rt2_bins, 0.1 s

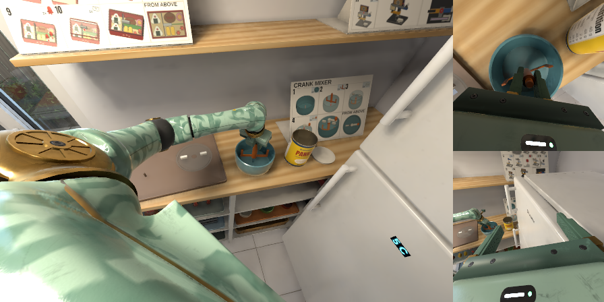R 359 -306 611, 83 47 -29, 54 -80 25, 110. L 548 273 117, 34 3 -94, 10 -99 0, 21. Base. Head 40 49. Camera 89 50 646, 50 42 -75, 64 -77 0

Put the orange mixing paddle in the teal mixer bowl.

0 128 128 128 128 128 128 0 128 128 126 128 128 128 253 128 128 128 128 128
